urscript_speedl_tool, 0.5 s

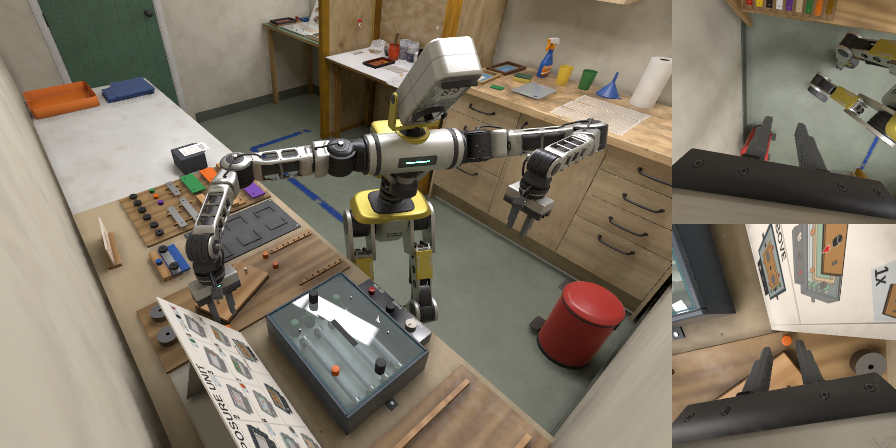R -277 810 615, 11 98 -14, -78 0 -62, 32. L 513 686 819, 0 100 0, -53 0 85, 32. Base. Camera 888, 1 64 77, 100 -1 0

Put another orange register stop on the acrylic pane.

speedl(in_tool([-0.001, 0.002, 0.009, 0.00, 0.00, 0.00]), a=5) # right
rq_move(180) # right
speedl(in_tool([0.000, 0.000, 0.000, 0.00, 0.00, 0.00]), a=5) # left
rq_move(180) # left
set_base([0.000, 0.000, 0.000])
